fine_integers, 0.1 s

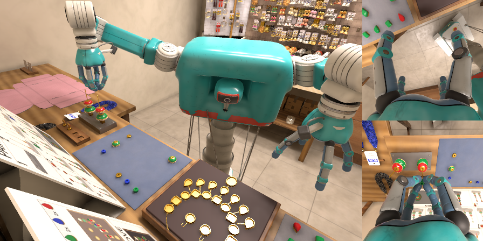R 347 -431 158, 1 0 -100, 94 34 1, 8, tips 0 -12 123, 10 0 123, 0 10 123, -12 0 124. L 485 202 120, -1 0 -100, 0 -100 0, 126, tips 0 73 123, 73 0 123, 0 -73 123, -73 0 123. Base. Camera 893 -3 431, -83 -20 -53, -25 97 3
34650,-43102,15831,18073,25678,110,846,0,-1212,12314,999,0,12330,0,974,12274,-1151,0,12362,48537,20203,12028,-31415,0,82,12610,0,7273,12312,7280,0,12308,0,-7277,12309,-7280,0,12308,0,0,0

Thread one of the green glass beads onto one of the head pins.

34793,-43022,15298,18078,25676,107,0,0,-688,12059,91,-100,11865,-100,257,11920,-154,-100,11863,48549,20205,12020,-31415,-1,79,12610,0,7273,12312,7280,0,12308,0,-7277,12309,-7280,0,12308,9,-7,3
